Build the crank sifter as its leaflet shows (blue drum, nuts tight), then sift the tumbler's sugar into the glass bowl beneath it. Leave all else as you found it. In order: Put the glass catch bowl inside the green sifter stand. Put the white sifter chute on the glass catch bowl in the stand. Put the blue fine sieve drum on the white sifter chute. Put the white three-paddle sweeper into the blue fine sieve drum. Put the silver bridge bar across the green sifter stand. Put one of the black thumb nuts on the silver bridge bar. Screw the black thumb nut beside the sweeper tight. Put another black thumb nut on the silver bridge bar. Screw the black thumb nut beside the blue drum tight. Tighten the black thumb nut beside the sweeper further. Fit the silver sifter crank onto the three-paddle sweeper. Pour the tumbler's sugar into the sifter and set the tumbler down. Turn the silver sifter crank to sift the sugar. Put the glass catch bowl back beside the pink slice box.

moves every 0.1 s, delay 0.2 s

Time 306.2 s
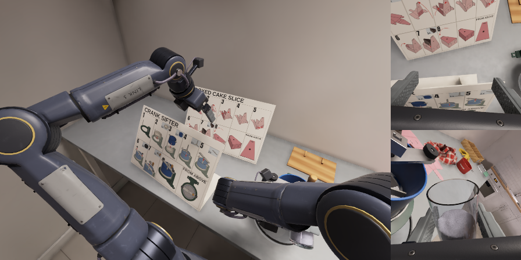C541 R577626298593529475510418444056e548549270 L505593380535587536571500430110e425554308 E535542

R501494503484500503500e489503502
R501493503484499503500e489503503
R501494504484499503500e488504503
R502493504484500503500e488505503
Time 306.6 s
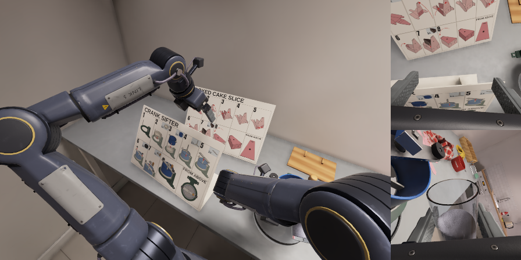C541 R577624300591526468514407465056e544550271 L505593380535587536571500430110e425554308 E535542

R502493504484500503500e488506503
R501493504484500503500e488506503
R501493503485500503500e489506504
R501492502484500503500e488506503
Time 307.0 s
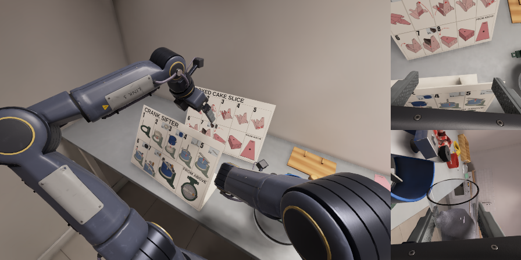C541 R578621302590522463519402488056e538552272 L505593380535587536571500430110e425554308 E535542

R501492502484500503500e488506503
R501492502485500502500e488506503
R501493503487499502500e487506502
R501494502488499502500e487506501
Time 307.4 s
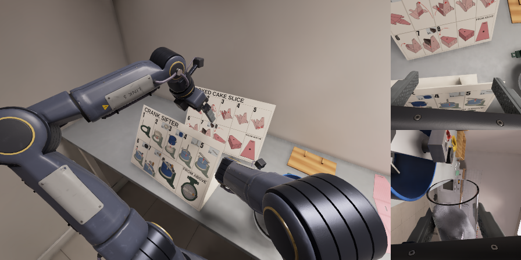C541 R578618304589516458523403512056e534554273 L505593380535587536571500430110e425554308 E535542

R501495501490500502500e490506502
R501495501491500502500e493505502
R501496501493500501500e494504502
R500496501494500501500e493504501
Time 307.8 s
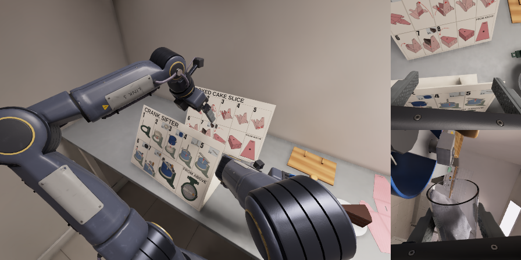C541 R578616306589511456526408528056e529557274 L505593379535587536571500430110e425554308 E535542

R500497500495500501500e493504500
R501497500496500501500
R501497500496500501500e497502501
R501497500496500501500
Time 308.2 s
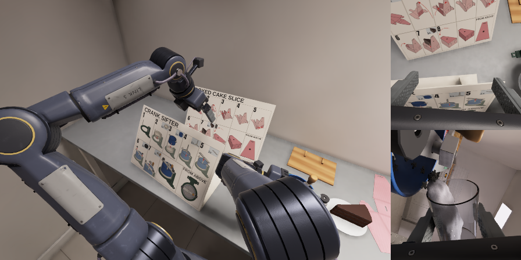C541 R578614307589509455527411536056e527558274 L505593380535587536571500430110e425554308 E535542

R500498500496500500500
R500498500496500500500
R501499500496500501500
R501499499497500501500e494503501
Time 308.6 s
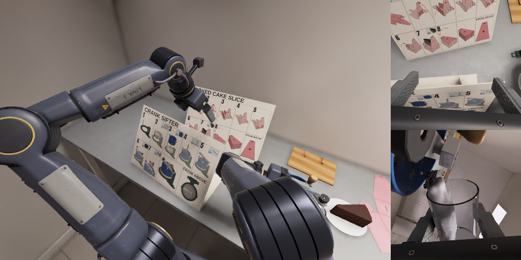C541 R578614307589507455528414542056e526559275 L505593379535587536571500430110e425554308 E535542

R501499499497500501500e490505500
R500499500496500501500e492505501
R500500501496500501500e496505502
R500500500496500501500
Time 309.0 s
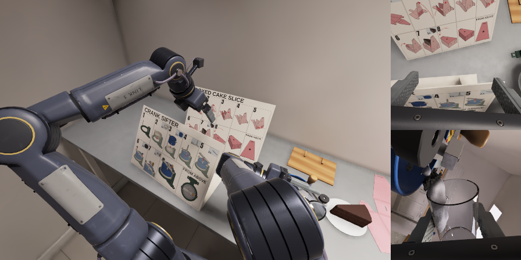C541 R579614308589506454529416546056e524560275 L505593379535587536571500430110e425554308 E535542

R501500500495500501500
R501500500495500501500
R501500500496500500500
R501500500495500500500e494505502
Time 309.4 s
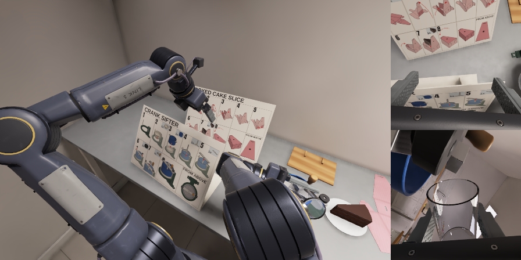C541 R579614309589504454531420552056e524561276 L505593379535587536571500430110e425554308 E535542

R500500501495500501500e491506501
R500499501496500501500
hold
Re497502499
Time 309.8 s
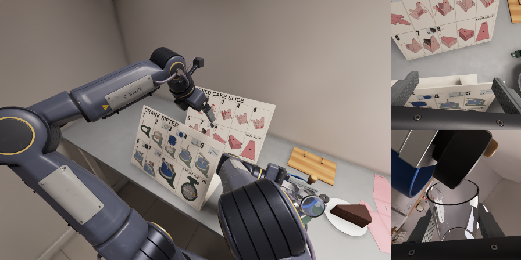C541 R579614310588501453531425558056e522564277 L505593379535587536571500430110e425554308 E535542

hold
hold
hold
hold
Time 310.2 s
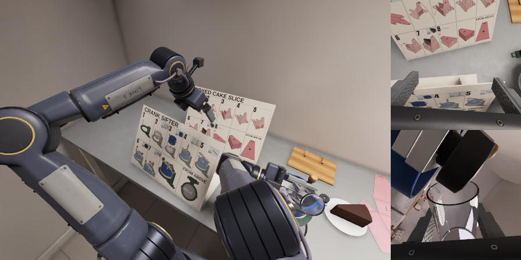C541 R579614310589501453531425559056e521564277 L505593379535587536571500430110e425554308 E535542

R500499495507500499500
R499499492515499498500
R498500491518499497500
R498501492518500497500
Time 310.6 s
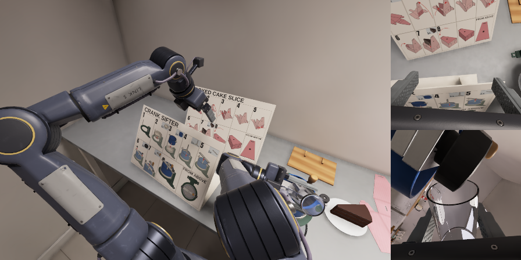C541 R579614309589503454531421553056e521562274 L505593379535587535571500430110e425554308 E535542

R499504492517501497500
R500506492517500497500
R499507493517500496500
R499507493518500496500
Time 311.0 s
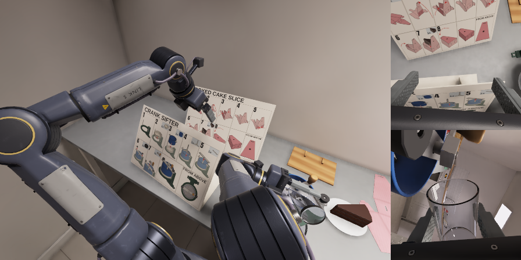C541 R578616306589511456527409530056e519559270 L505593380535587535571500430110e425554308 E535542

R499507494518500497500e490499491
R499507494517500497500
R499507494517500497500
R500506494518500497500
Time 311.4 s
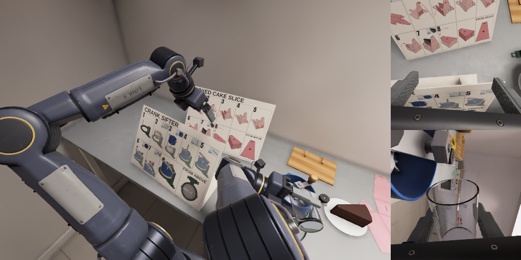C541 R578619304590518460522402505056e515559267 L505593380535587536571500430110e425554308 E535542

R499506493518500497500
R499506492517500497500
R499505492517500496500
R499505493518500496500
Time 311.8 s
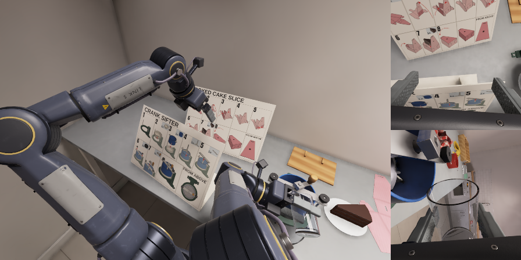C541 R577622302591523465517404479056e512558262 L505593380535587535571500430110e425554308 E535542

R499505493517500497500
R499505494517500497500e487502488
R499505494518500497500
R499505495518500497500
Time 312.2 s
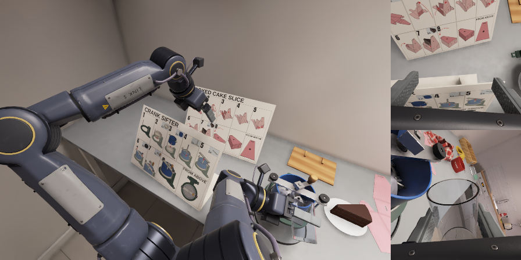C541 R577625299592527472512412455056e508558257 L505593380535587535571500430110e425554308 E535542

R500505496517500497500
R503504494516500496500e496500493
R519503486513502496500e506494499
R537502478508504497500e510494505
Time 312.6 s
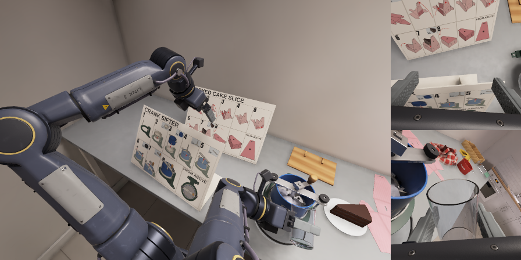C541 R577627298594529480508426433056e504558253 L505593380535587535571500430110e425554309 E535542

R547503474506504498500e508498509
R547503474506504497500e506502511
R546504474506504497500e506505516
R546505474505504497500e507508520
